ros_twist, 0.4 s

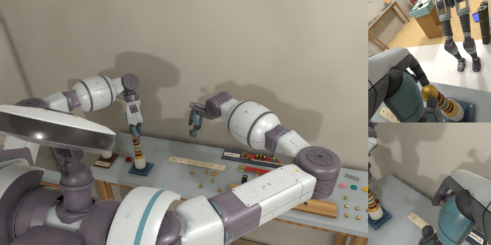R 759 -66 1095, -13 41 -90, 94 33 1, 29, tips 24 24 133, 25 93 135, 9 54 93. L 746 201 1023, 0 1 -100, 78 63 0, 15, tips 30 -33 133, 26 -82 135, 9 -56 79. Camera -344 -437 1934, 78 28 -57, 29 -95 -7

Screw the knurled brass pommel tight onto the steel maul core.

right_twist: {linear: {x: 0.000, y: 0.000, z: 0.000}, angular: {x: 0.00, y: 0.00, z: 0.00}}
right_gripper: {position: 0.029}
right_thumb: {thumb_x: 0.000, thumb_y: 0.000, thumb_z: 0.000}
right_index: {index_x: 0.000, index_y: 0.000, index_z: 0.000}
right_middle: {middle_x: 0.000, middle_y: 0.000, middle_z: 0.000}
left_twist: {linear: {x: -0.002, y: 0.001, z: 0.000}, angular: {x: -0.01, y: 0.01, z: -0.22}}
left_gripper: {position: 0.000}
left_thumb: {thumb_x: -0.003, thumb_y: 0.000, thumb_z: 0.000}
left_index: {index_x: 0.000, index_y: 0.000, index_z: 0.000}
left_middle: {middle_x: 0.000, middle_y: 0.000, middle_z: 0.000}
